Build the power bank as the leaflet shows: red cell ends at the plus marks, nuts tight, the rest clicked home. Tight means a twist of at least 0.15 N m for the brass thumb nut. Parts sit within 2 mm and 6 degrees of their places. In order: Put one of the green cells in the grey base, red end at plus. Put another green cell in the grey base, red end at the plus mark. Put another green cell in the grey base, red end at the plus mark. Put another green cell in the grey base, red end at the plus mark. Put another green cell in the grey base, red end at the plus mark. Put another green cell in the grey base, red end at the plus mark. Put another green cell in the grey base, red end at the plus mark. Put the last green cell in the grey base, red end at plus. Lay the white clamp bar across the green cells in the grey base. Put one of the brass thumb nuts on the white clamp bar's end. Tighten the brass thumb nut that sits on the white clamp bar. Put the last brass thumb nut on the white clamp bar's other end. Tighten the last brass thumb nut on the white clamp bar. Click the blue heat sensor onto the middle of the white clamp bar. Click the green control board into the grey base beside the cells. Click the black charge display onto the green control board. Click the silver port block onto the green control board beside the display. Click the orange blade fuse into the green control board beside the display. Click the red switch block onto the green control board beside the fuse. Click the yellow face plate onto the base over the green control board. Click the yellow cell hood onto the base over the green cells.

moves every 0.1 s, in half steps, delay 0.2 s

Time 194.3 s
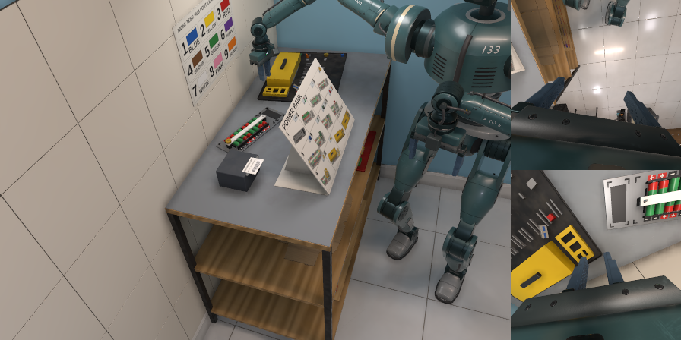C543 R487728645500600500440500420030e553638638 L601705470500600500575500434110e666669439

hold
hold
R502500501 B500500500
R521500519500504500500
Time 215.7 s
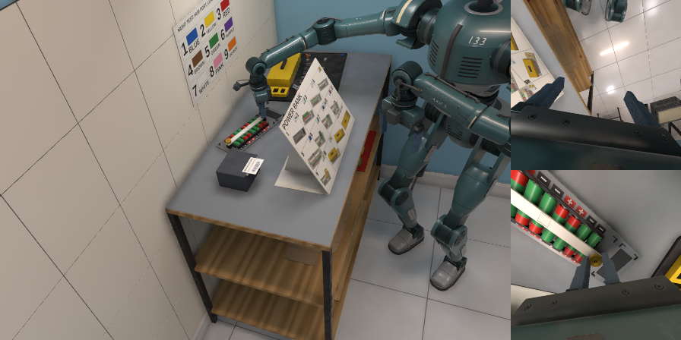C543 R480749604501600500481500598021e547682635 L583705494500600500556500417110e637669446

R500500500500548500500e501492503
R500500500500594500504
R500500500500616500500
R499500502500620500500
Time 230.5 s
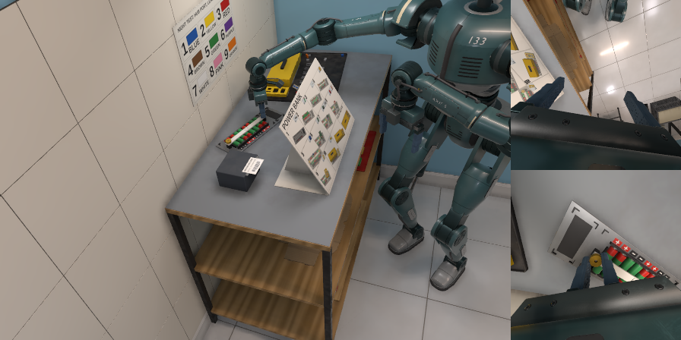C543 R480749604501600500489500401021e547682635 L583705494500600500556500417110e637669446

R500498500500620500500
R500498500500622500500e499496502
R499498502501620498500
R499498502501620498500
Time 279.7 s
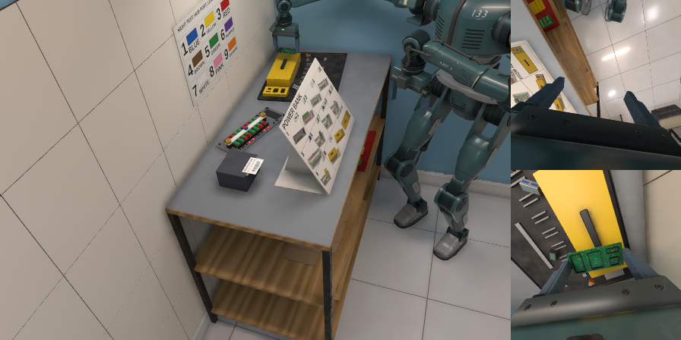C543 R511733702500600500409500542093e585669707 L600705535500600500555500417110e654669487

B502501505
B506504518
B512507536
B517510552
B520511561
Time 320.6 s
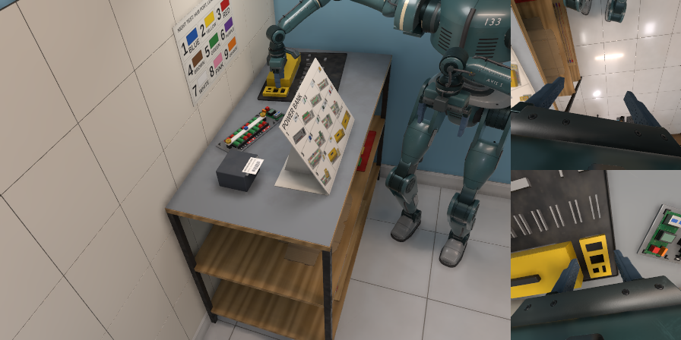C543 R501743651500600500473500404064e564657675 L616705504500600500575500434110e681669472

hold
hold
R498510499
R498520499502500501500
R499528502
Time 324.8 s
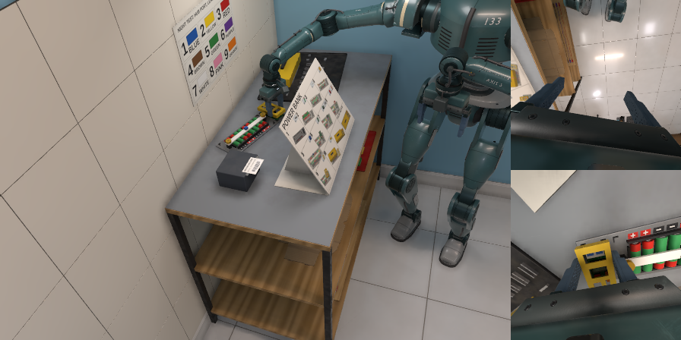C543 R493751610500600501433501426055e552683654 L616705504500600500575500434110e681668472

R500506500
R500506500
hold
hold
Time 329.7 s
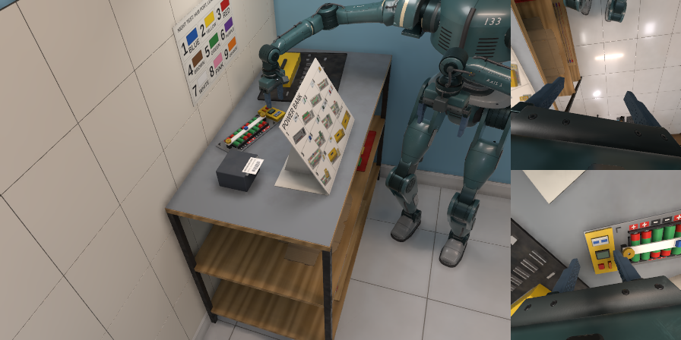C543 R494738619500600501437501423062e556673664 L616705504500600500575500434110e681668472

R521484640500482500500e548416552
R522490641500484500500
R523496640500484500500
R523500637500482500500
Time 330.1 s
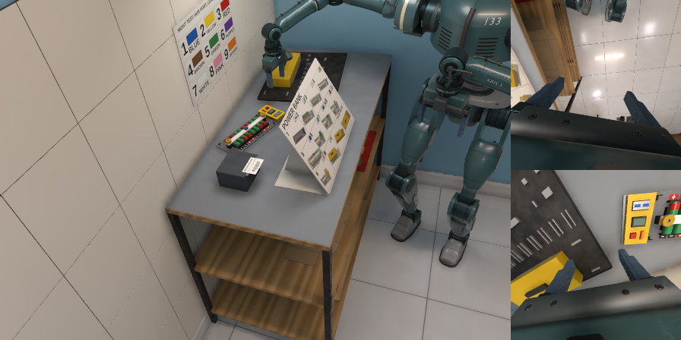C543 R498734648500600501448501415088e566655676 L616705504500600500575500434110e681669472

R523502637500482500500
R522504626500480500500
R521510607500480500500
R516520582500480500500
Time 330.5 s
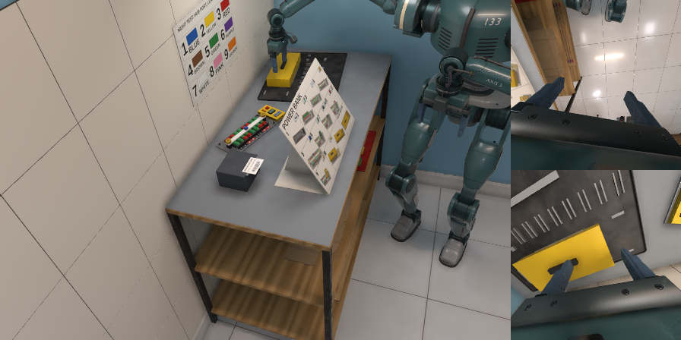C543 R503734677500600500459500409088e572648680 L616705504500600500575500434110e681668472

R510526552503480500500
R506518525
R501506508500496500500
hold
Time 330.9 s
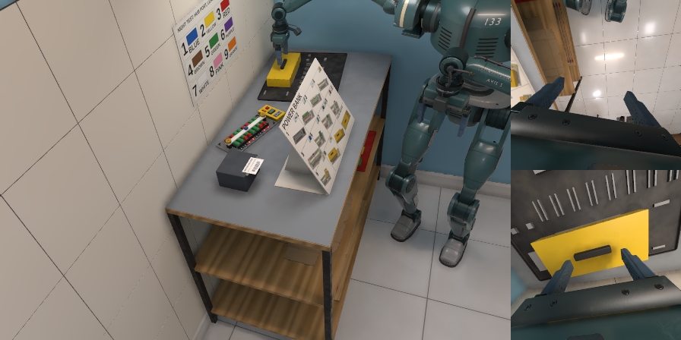C543 R506738693500600500472500404088e573650681 L616705504500600500575500434110e681669472

hold
R501510498501500498500
R501520498
R501524498
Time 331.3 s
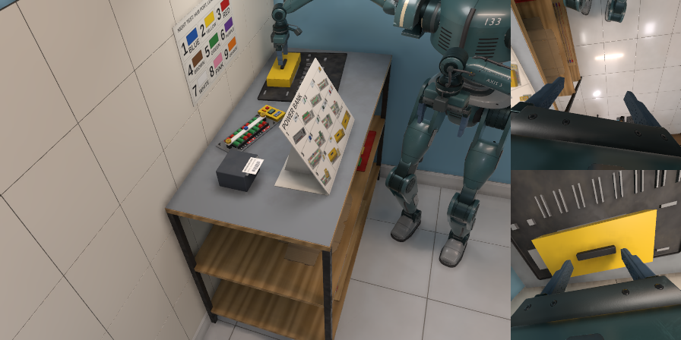C543 R506738693500600500473499404088e572651681 L616705504500600500575500434110e681669472

R500522500
R500518500
R500512500
R500508500
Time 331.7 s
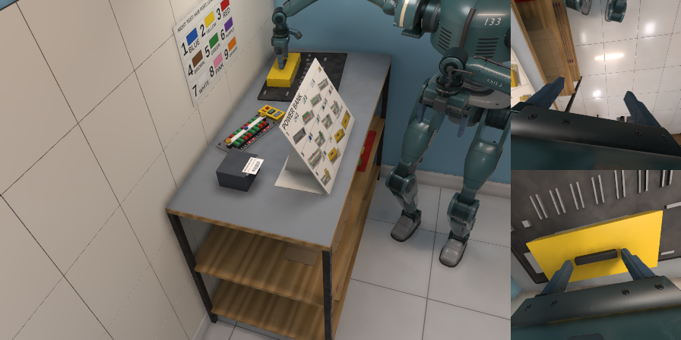C543 R506743693500600500473500404088e571653680 L616705504500600500575500434110e681669472

R500508500
hold
hold
hold
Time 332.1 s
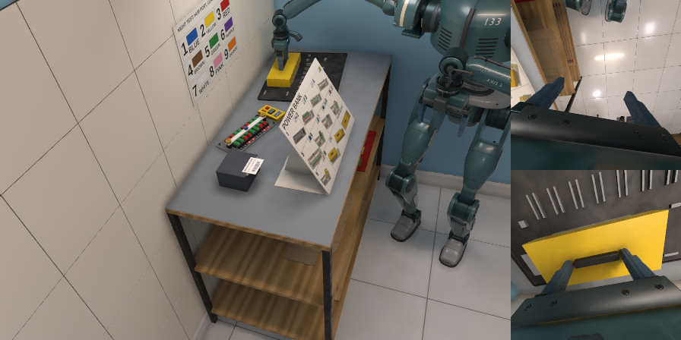C543 R506745693500600500473500404088e570654680 L616705504500600500575500434110e681669472

R500500500500500500484
hold
hold
hold
R500496500
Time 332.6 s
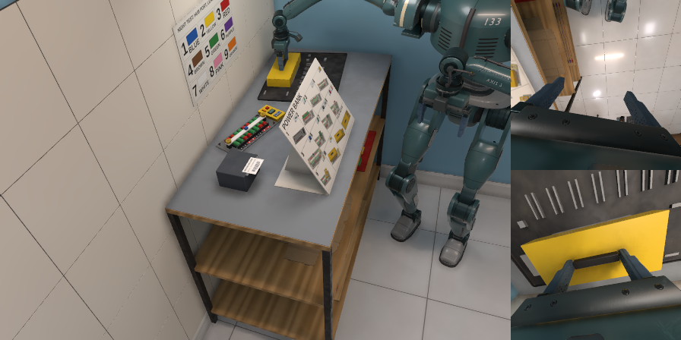C543 R506745693500600500473500404080e570654680 L616705504500600500575500434110e681669472

R500474500
R500446500500502500504
R500422500
R499412494500506500500
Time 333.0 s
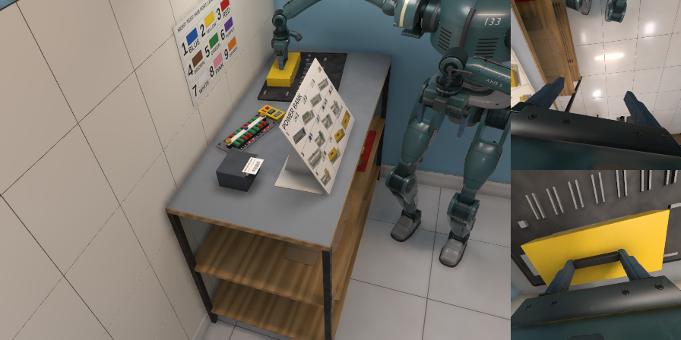C543 R506743693500600500473500404079e571653680 L615705504500600500575500434110e681669472

R494424485500516500500
R492446478500524500500
R493472484
R497490495500506500500
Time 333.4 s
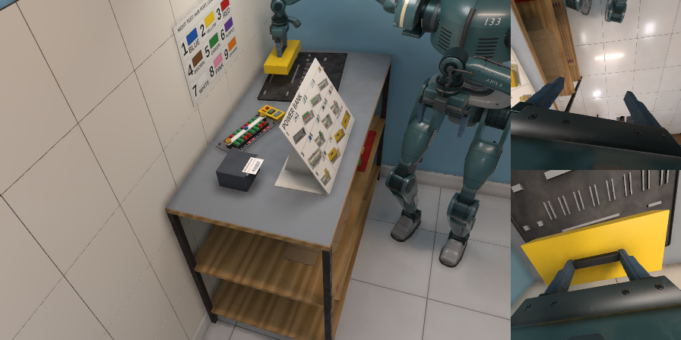C543 R505726691500600500465500406080e575645682 L616705504500600500575500434110e681668472

hold
hold
hold
B505502500
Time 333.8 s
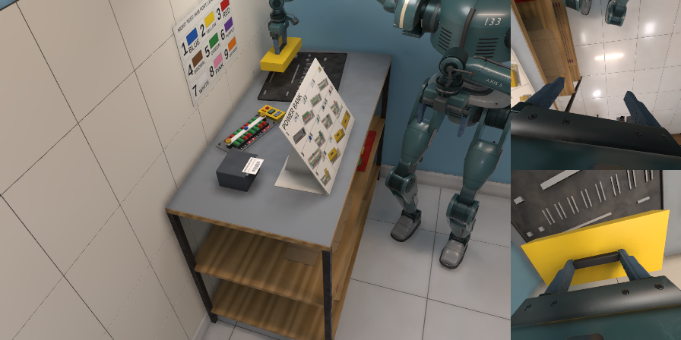C543 R505723689500600501460501408080e575644681 L615705504500600500575500434110e681668472

B515506500
B527510500
R499498494500500500500 B538514499
R498498496 B547517499
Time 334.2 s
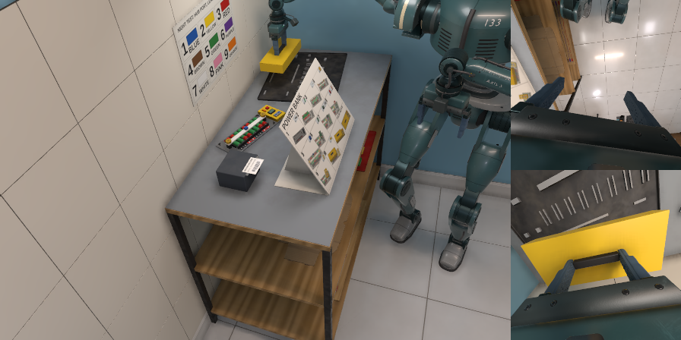C543 R503723684500600500460500408080e573645676 L614705499500600500575500434110e678668466

B554519500
B558521500
B562522499
B562523499
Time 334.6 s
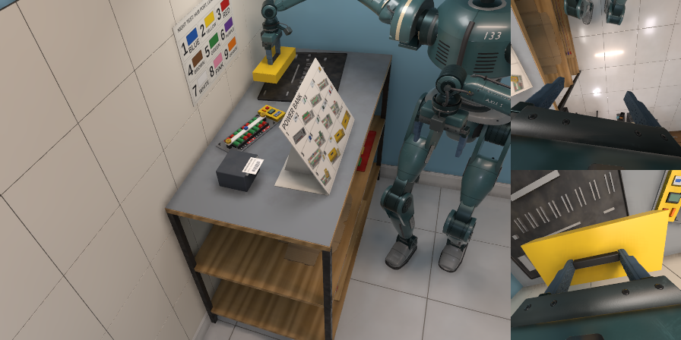C543 R494723662500600500460500408080e565645654 L605705477500600500575500434110e670668445

B561522500
R502498501 B557521500
B552519499
B545517499
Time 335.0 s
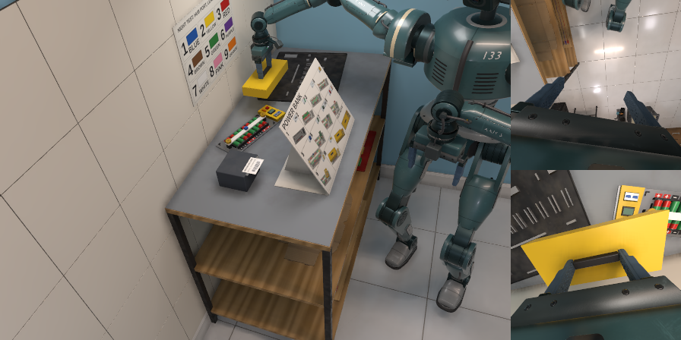C543 R484723636500600500460500408080e554645629 L594705451500600500575500434110e659668419

B537513500
B526509500
B515505500
hold
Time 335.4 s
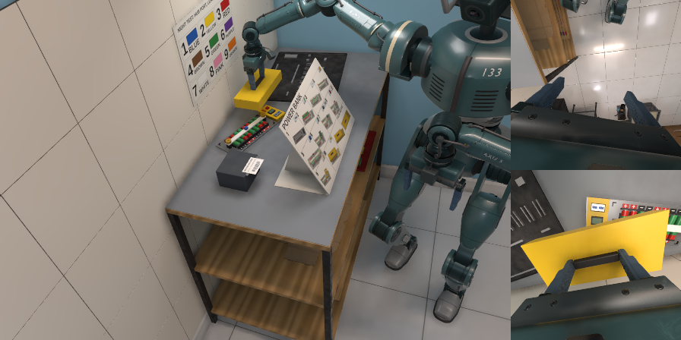C543 R477723620500600500460500408080e548644613 L587706435500600500575500434110e652669403

hold
hold
hold
hold
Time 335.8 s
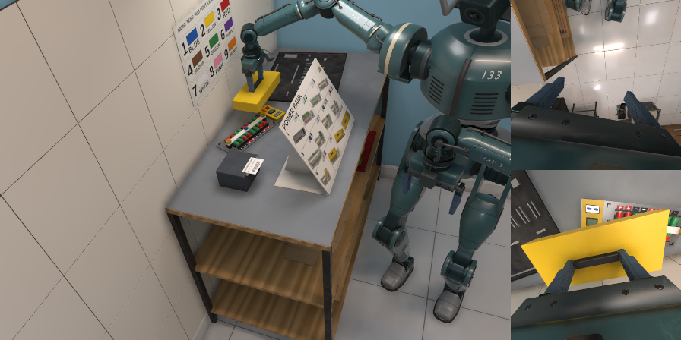C543 R477723620500600500460500408080e548644611 L587705434500600500575500434110e652669401

hold
hold
R488498477500504500500
R475498452500510500500
R461498428500516500500
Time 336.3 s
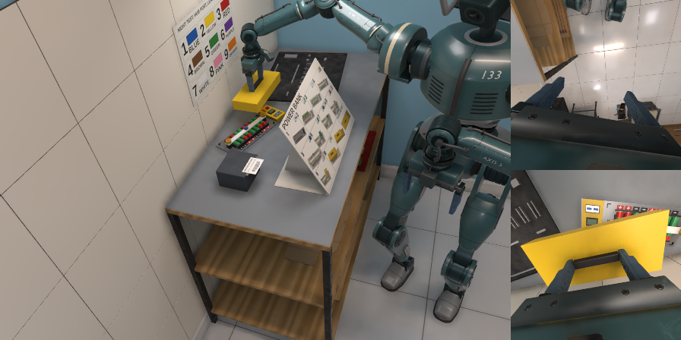C543 R477723619500600500459500409080e547645611 L587705434500600500575500434110e652668401

R449496410500520500500
R442498400500524500500
R442506400499528502500
R451524420499528502500
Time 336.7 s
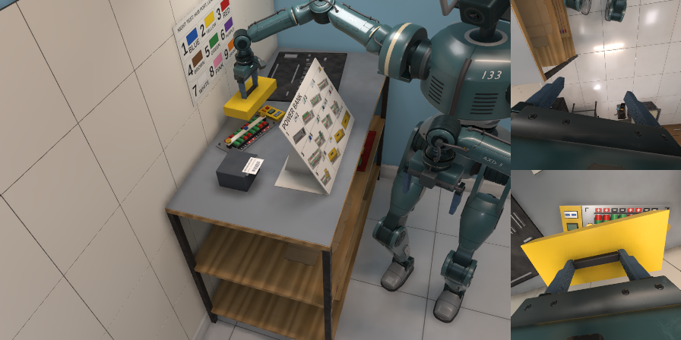C543 R467722603501600501448501415080e539652606 L587705434500600500575500434110e652668401

R466542447499522502500
R482550475499512502500
R493544492
R500526500
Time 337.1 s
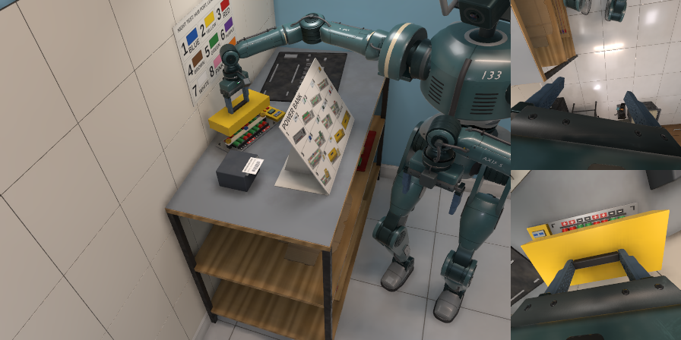C543 R458729588500600500434500425080e532665600 L587705434500600500575500434110e652668401

hold
R500498500
hold
hold
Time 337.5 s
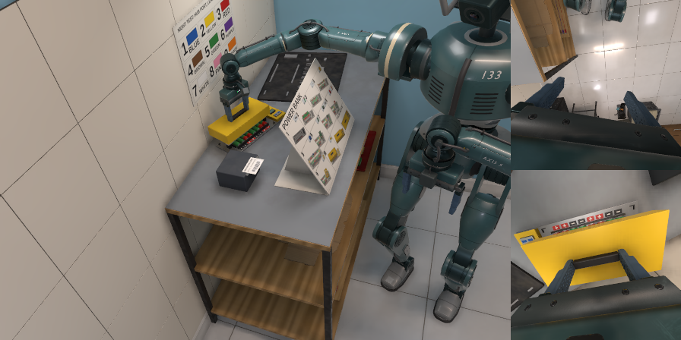C543 R458734587500600500433500426080e531666599 L587705434500600500575500434110e652668401

R507500498
R514502496
R517502495
R517502495
R517502495
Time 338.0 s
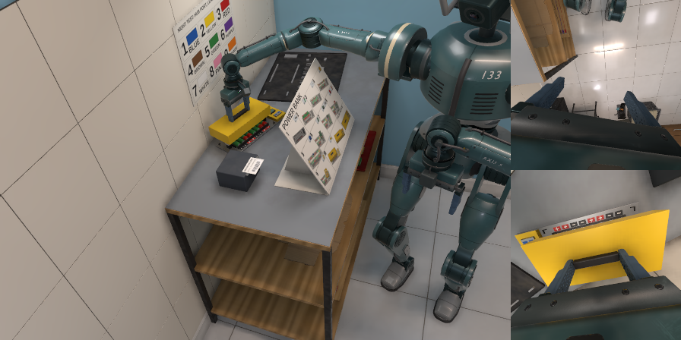C543 R460734587500600500433500426080e532663601 L587705434500600500575500434110e652669401

R517504495
R510514498
R503526500
R500532500502500501500
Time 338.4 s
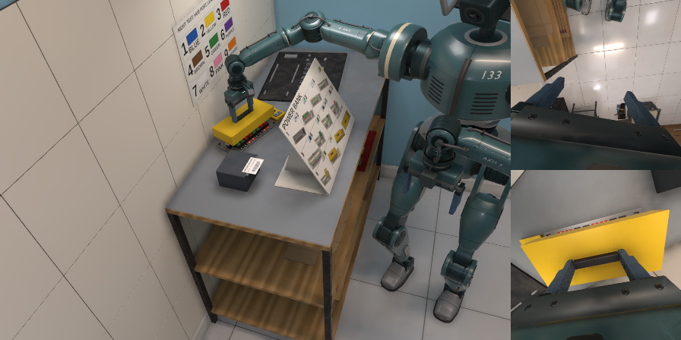C543 R463735586500600500433500426080e534660602 L587705434500600500575500434110e652669401

R500530500
R501522498
R500514500
R499508502
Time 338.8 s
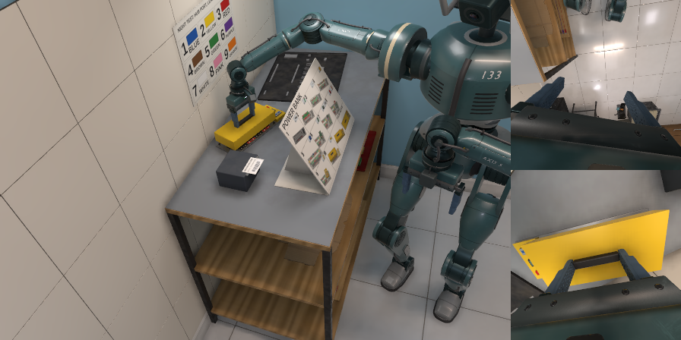C543 R463742586499600500433500426080e533662601 L587705434500600500575500434110e652669401

R500506500
R500506500
R500506500
R500504500
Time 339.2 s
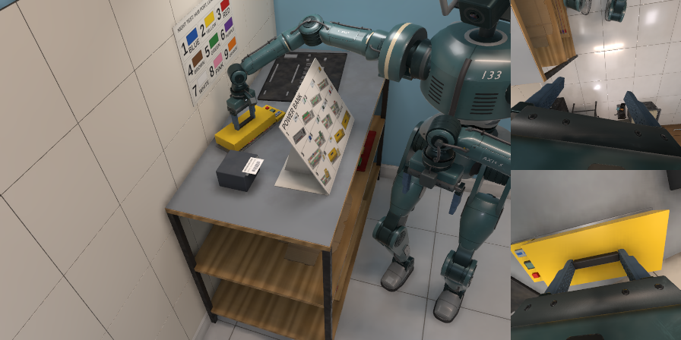C543 R463744586499600500433500426080e532663601 L587705434500600500575500434110e652669401

R500504500
hold
hold
R500500500
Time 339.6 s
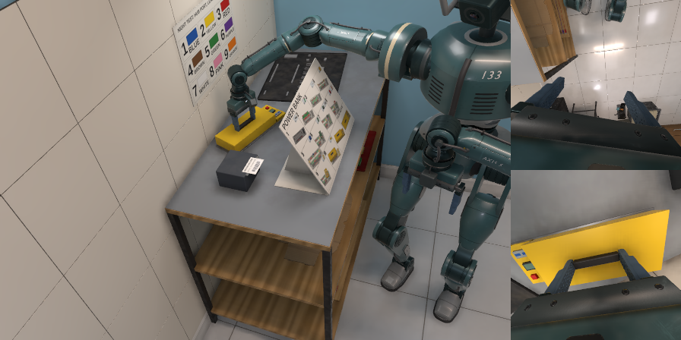C543 R463745586499600500433499426080e532664601 L587705434500600500575500434110e652668401

hold
hold
hold
hold
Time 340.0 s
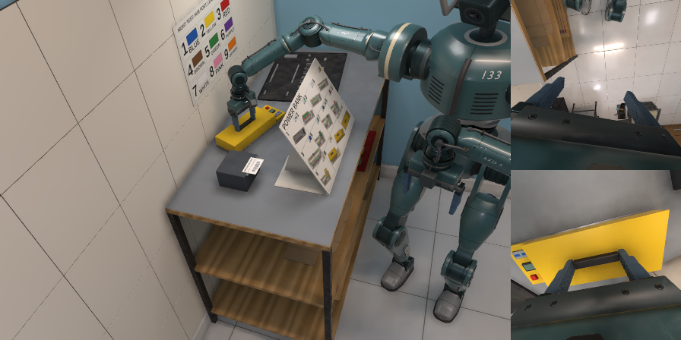C543 R463745586499600500433500426080e532664601 L587705434500600500575500434110e652669401

R500502500
R500506500
R500508500
R500508500
hold
R500508500
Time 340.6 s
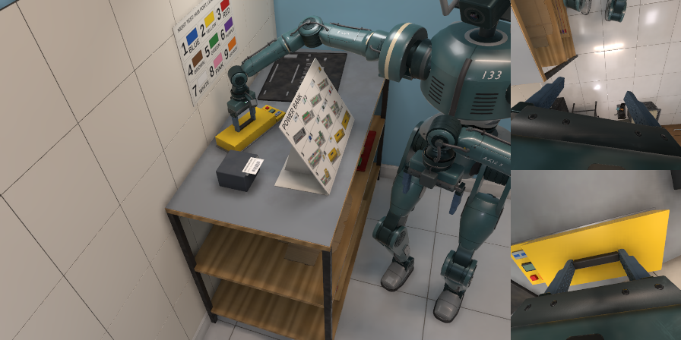C543 R463746586500600501433500426080e532664601 L587705434500600500575500434110e652668401

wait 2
R500504500
R500504500500500500514
R500502500500500500507
hold
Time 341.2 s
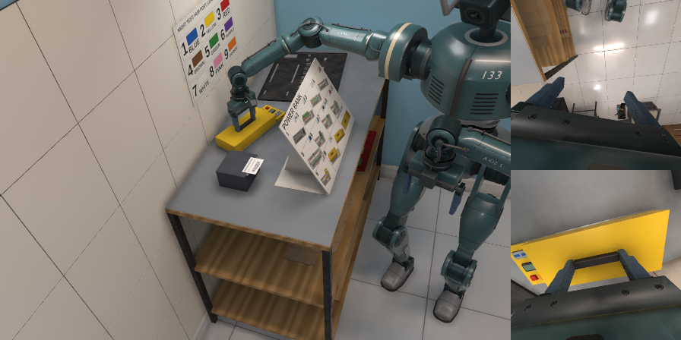C543 R463746586500600501433500426084e532664601 L587705434500600500575500434110e652669401

hold
R500496500
R500476500
R500450500
R500420500
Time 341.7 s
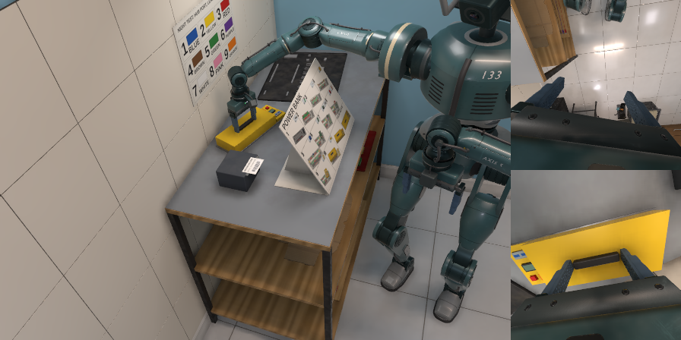C543 R463745586500600501433500426087e532663601 L587705434500600500575500434110e652669401

R502398497
R517390488
R536400478
R557434474
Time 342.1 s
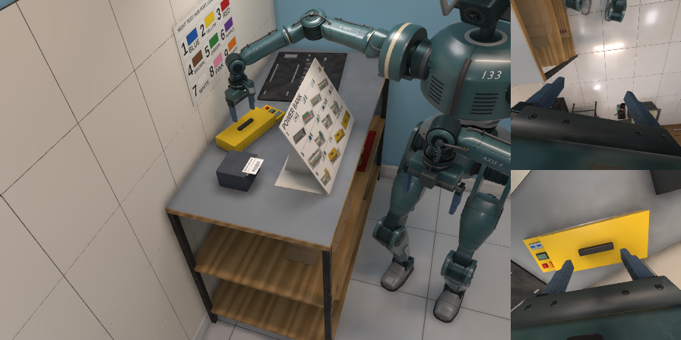C543 R464727586499600501433500426087e536654604 L587705434500600500575500434110e652668401

R572468473
R570490479
R554494487
R531498494
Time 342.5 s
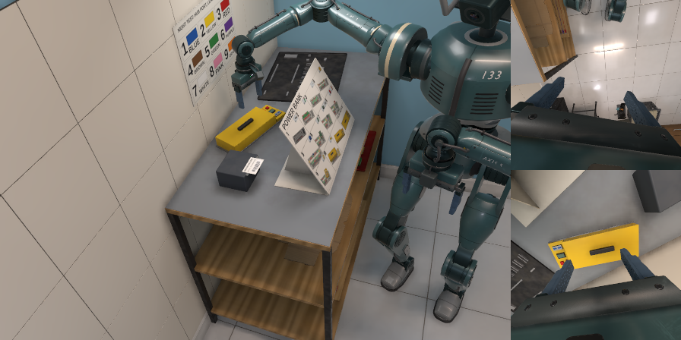C543 R476715580499600501433500426087e545641608 L587705434500600500575500434110e652669401

hold
hold
hold
hold
